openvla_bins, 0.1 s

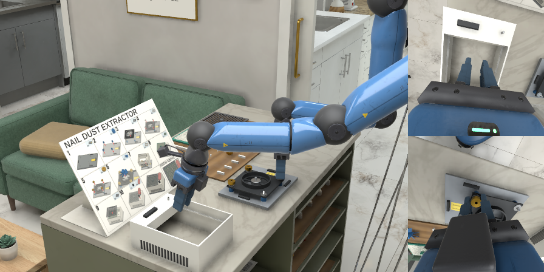R 250 121 1706, 2 92 40, -12 40 -91, 24. L -60 180 1408, -24 80 54, 54 -35 77, 24. Base. Camera 864, -2 -91 -40

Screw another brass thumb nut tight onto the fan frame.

128 128 128 128 128 128 32 128 128 128 128 128 128 65 128 128 128
